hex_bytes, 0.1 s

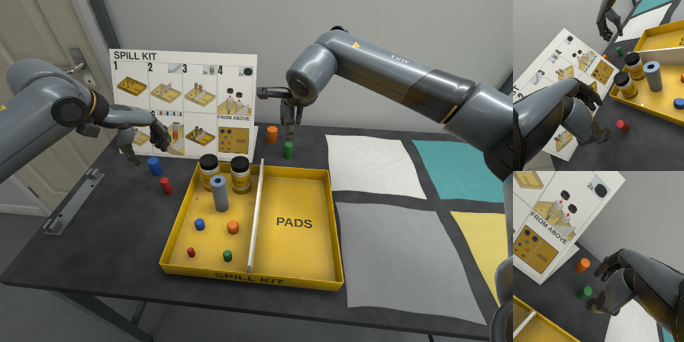R 85 393 549, 0 100 -1, 2 1 100, 46, tips 17 15 124, 26 78 125, 6 78 124, -15 79 121. L -247 372 425, 0 100 0, -61 0 -79, 47, tips 17 -15 123, 26 -78 125, 6 -78 124, -15 -79 121. Base. Head -11 46. Camera 519, 0 72 70, 100 0 0

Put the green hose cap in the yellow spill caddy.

7E18508A680080080084180080080080080080080080080080080080080080080080080080082A800800800800800800800800800800800800800800800800800
